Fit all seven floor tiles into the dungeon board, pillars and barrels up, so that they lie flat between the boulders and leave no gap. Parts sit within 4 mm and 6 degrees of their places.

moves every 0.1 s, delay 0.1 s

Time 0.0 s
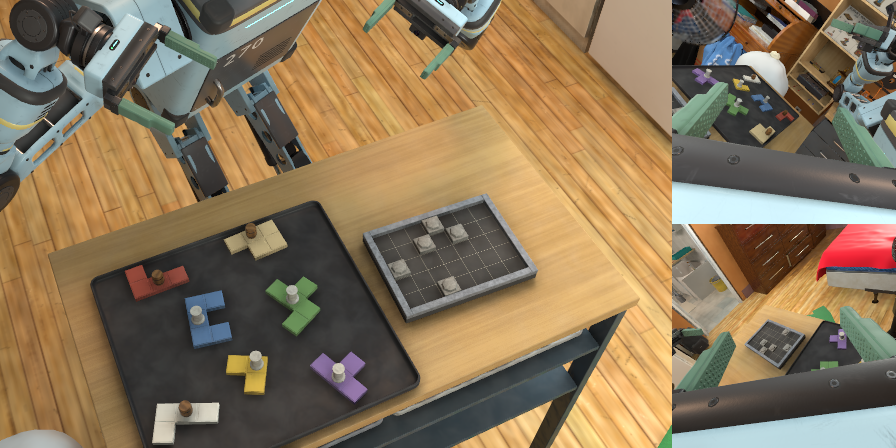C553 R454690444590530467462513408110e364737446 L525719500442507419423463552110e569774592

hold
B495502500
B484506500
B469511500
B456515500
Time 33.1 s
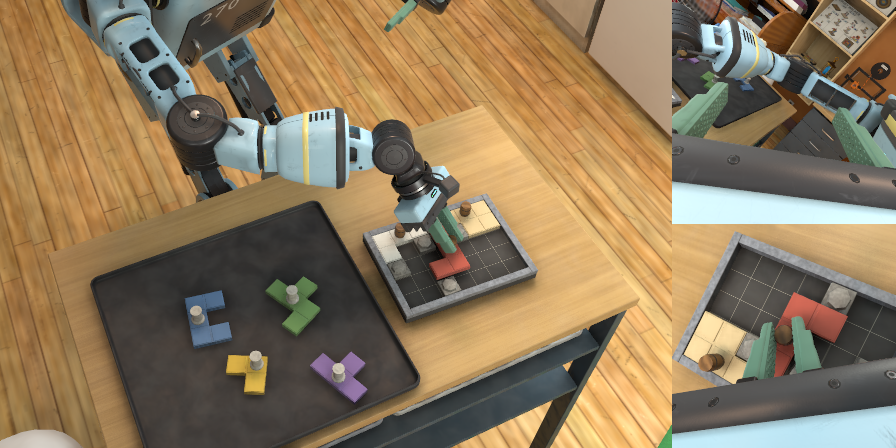C553 R552783451552580471451501413018e447737472 L511719530442507419423463552110e555774621

R500501500500499500500
R500502500
R500503500
R500503500
R500504500
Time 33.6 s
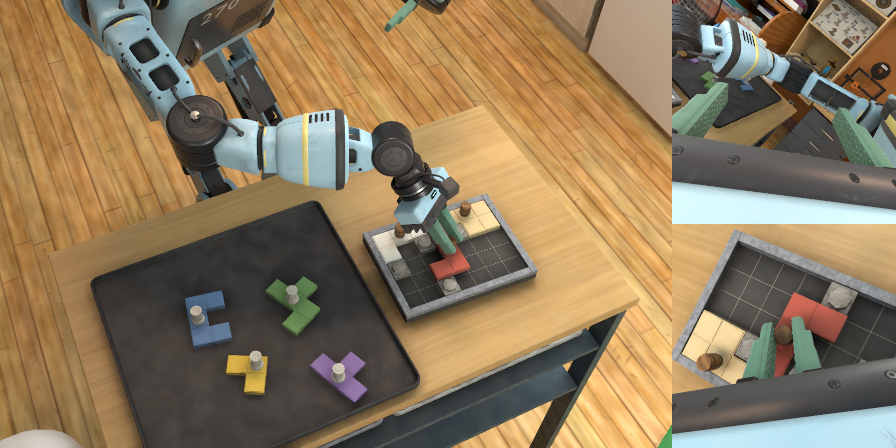C553 R552784451552580471451501413018e447737472 L511719530442507419423463552110e555774621

R500504500
R500505500
hold
R500502500
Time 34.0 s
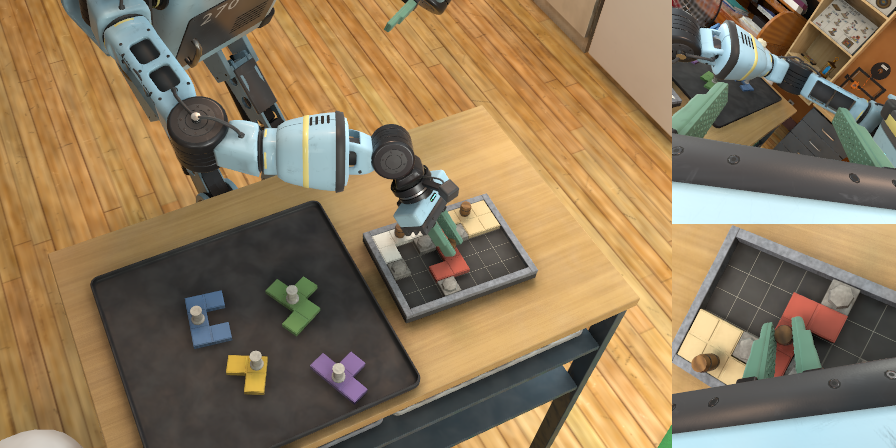C553 R552785451552580471451501413018e447738472 L511719530442507419423463552110e555774621

hold
hold
R500500500500500500510
hold
hold
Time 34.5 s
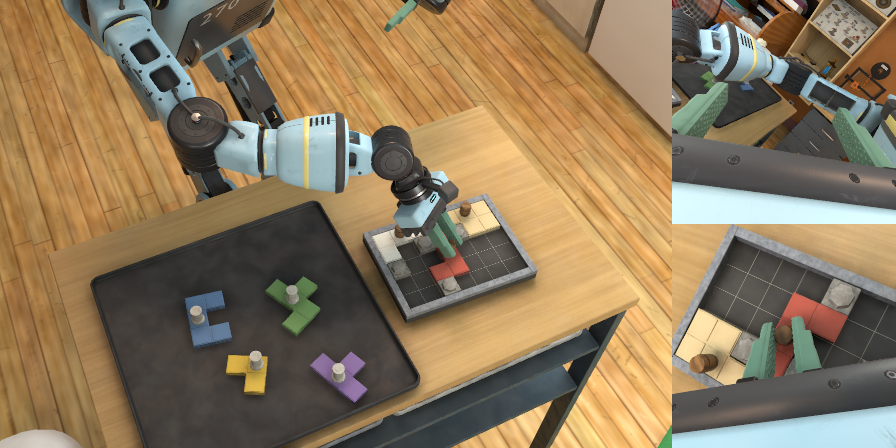C553 R552786451553580471451500413021e447738472 L511719530442507419423463552110e555774621

hold
R500499500
R500493500
R500486501
R500478500
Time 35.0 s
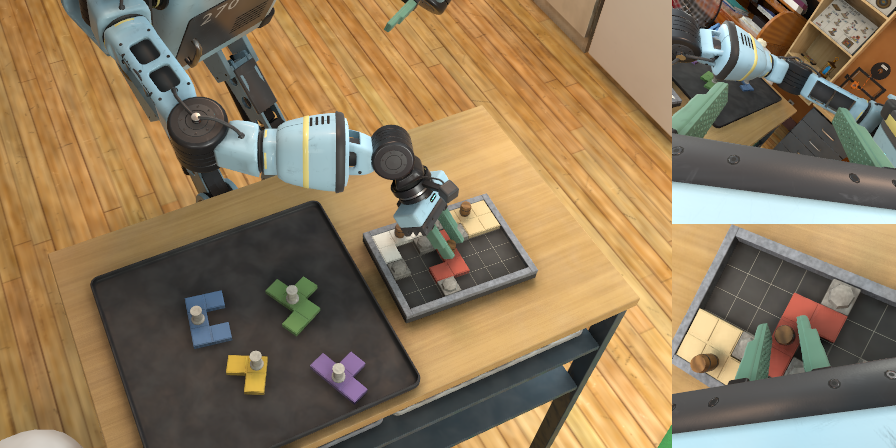C553 R552785451552580471451500413028e447738472 L511719530442507419423463552110e555774621

R500473500500500500516
R500470500
R500472501500500500518
R500478501
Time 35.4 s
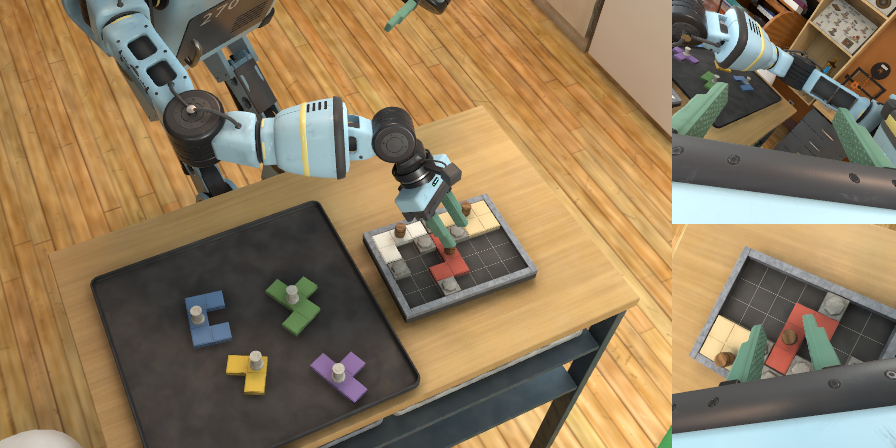C553 R552774451553580471451501413044e446732471 L511719530442507419423463552110e555774621

R500487500
R500494500
hold
hold
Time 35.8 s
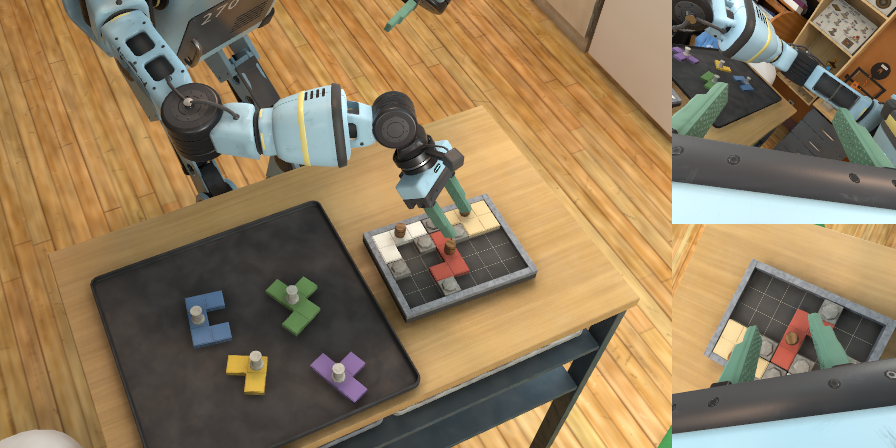C553 R552767451553580471451500413050e446729470 L511719530442507419423463552110e555774621

hold
B504501500
B515505499
B530511499
B542515499
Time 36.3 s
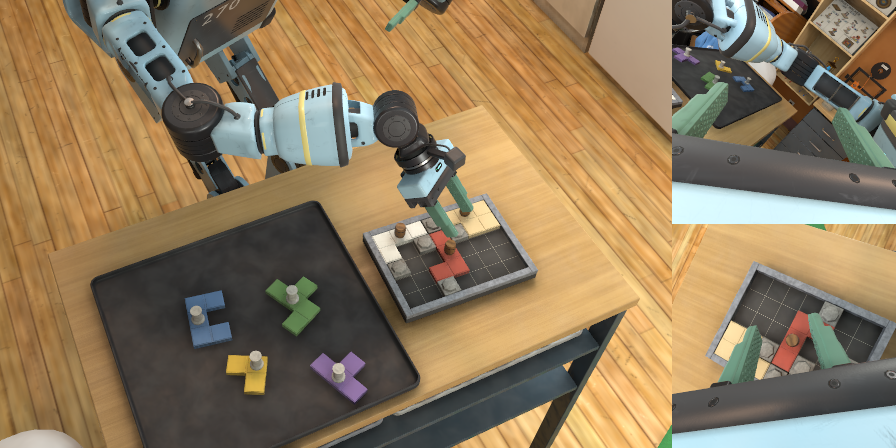C553 R554766450553580471451500413050e449729469 L512718529442507419422464552110e557774620

B549518498
B550518498
B545516498
B534512499
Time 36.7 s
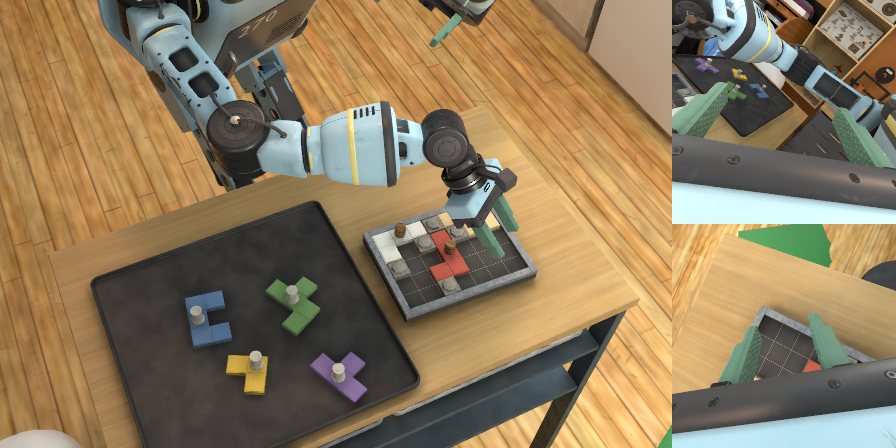C553 R573767440552580471451500413050e467729460 L532719519442507419423463552110e577774610

B519507499
hold
hold
hold
